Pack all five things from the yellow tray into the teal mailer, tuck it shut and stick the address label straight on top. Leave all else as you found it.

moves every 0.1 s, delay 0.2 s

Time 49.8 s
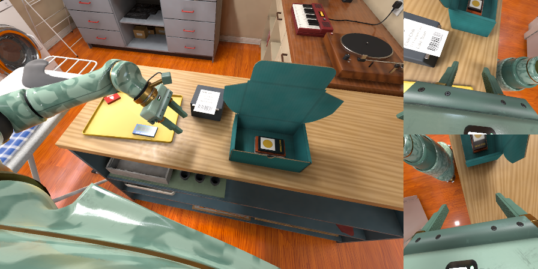C555 R607581304478597504518500598110e626557236 L478617340566575489483501402056e386573303 E522556

L450514509
L455517507
L463520506
L474519504
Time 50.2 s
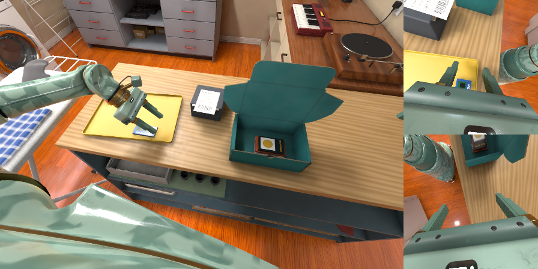C555 R607581304478597504518500598110e626557236 L457623344566575489483501401056e377564296 E522556

L482515502
L491509501
L497503500
hold
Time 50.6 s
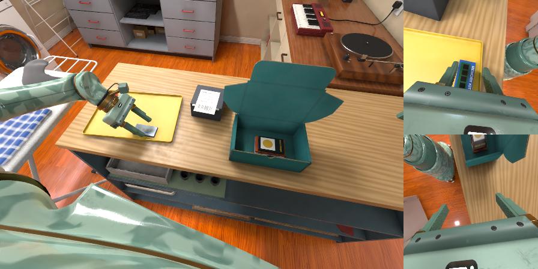C555 R607581304478597504518500598110e626557236 L446630346566574489483501401056e375562294 E522556

hold
L499502505
L498505509
L499508508
L500511504
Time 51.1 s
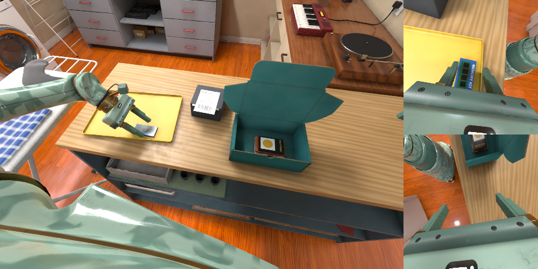C555 R607581304478597504518500598110e626557236 L446631347566575489483501402056e376563294 E522556

L500511501
L500509500
L500505499
hold
